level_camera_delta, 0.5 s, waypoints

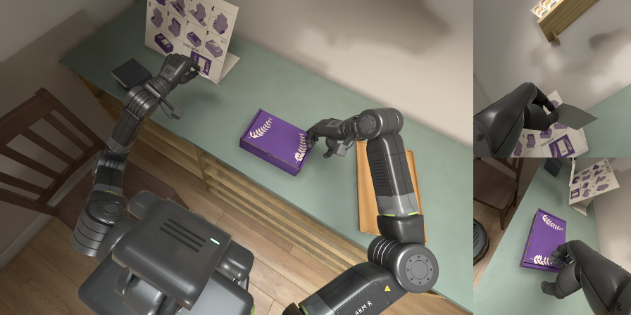R 293 634 316, 13 98 -16, -63 21 75, 43, tips 15 17 125, 21 76 126, 4 75 125, -12 76 122, -27 78 110. L -103 569 561, 44 64 63, -35 77 -53, 0, tips 16 -41 124, 17 -51 125, 6 -46 63, -10 -43 56, -22 -42 51. Base. Camera 1602, 5 91 40, 100 -5 0

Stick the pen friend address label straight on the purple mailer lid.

R501500500500500500499t500500500i500499499m500500500r500500500l500500500 L619517464500490504500t504488496i502514494m500501501r500500500l500500500 B500500500
